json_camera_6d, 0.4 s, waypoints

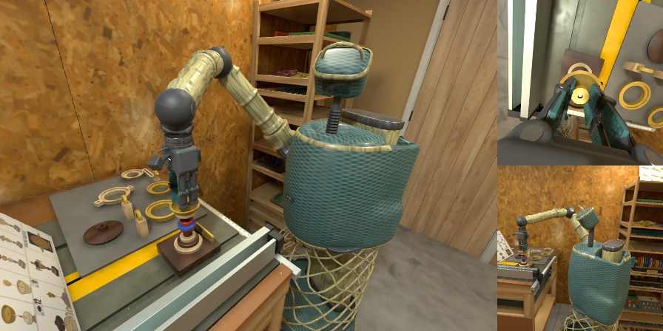R -169 84 591, -4 91 42, -69 -33 65, 26. Base. Camera 1401, 4 -91 -41
{"arm": {"position": [-0.169, 0.084, 0.591], "rotation": [-0.724, 0.268, -0.636, -0.689, -0.329, 0.646], "gripper": 0.026}, "base": [0.000, 0.000, 0.000]}

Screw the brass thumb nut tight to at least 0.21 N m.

{"arm": {"position": [-0.171, 0.085, 0.593], "rotation": [-0.989, -0.106, 0.103, 0.138, -0.418, 0.898], "gripper": 0.000}, "base": [0.000, 0.000, 0.000]}
